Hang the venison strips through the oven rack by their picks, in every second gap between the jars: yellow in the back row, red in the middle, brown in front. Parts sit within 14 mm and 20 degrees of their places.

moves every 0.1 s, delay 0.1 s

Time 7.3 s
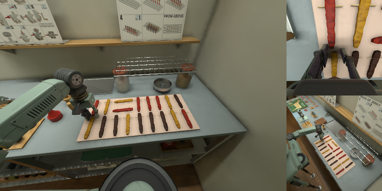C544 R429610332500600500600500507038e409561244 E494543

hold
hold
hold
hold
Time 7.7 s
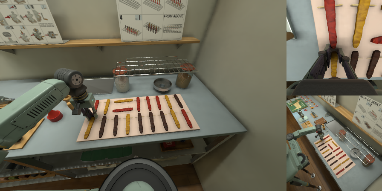C544 R430611332500600500600500507020e409561244 E494543

hold
hold
R501495500501500500500
R503481502503500501500
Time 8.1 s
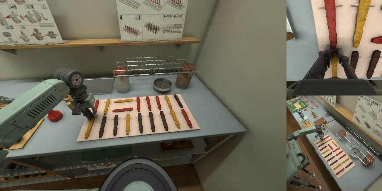C544 R430610332500600500600500507019e409561244 E494543

R510465506507500501500
R520453511510500501500
R529449517512500501500
R534449521513499501500
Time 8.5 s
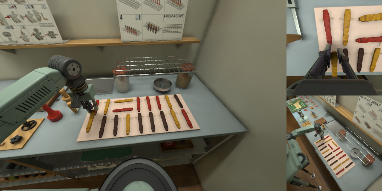C544 R436594335498599512600501507019e410556244 E494543

R537454523513499501500
R538457525513500501500e508476517
R539458527513500500500
R539458529513499500500e506488531
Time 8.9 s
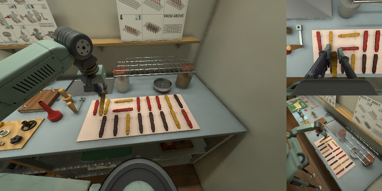C544 R452574345496595531600501508019e413546250 E494543

R539459531513499501500e507491537
R539461533513500501500e509494542
R537462535513500501500e512493541
R534464539514500501500e515495545
